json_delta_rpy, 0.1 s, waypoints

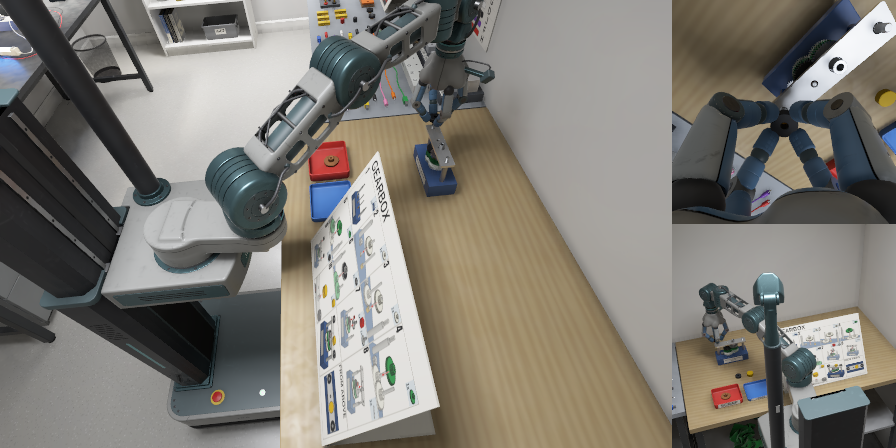R 658 265 996, 0 0 -100, -100 -1 0, 23, tips 0 -20 157, 21 0 157, 0 22 157, -21 0 157. Base. Camera 372 -467 1553, 1 61 -80, 99 -9 -5

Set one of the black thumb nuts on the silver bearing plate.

{"arm": {"position": {"x": 0.0, "y": 0.2, "z": -6.6}, "rotation": {"roll": 0.1, "pitch": -0.3, "yaw": -0.3}, "grip": 0.05, "thumb": {"thumb_x": 0.0, "thumb_y": 11.8, "thumb_z": -5.7}, "index": {"index_x": -18.6, "index_y": 0.0, "index_z": -9.9}, "middle": {"middle_x": 0.0, "middle_y": -16.8, "middle_z": -8.9}, "ring": {"ring_x": 17.9, "ring_y": 0.0, "ring_z": -9.2}}, "base": {"forward": 1.0, "left": 0.0, "turn_left": 0.0}}
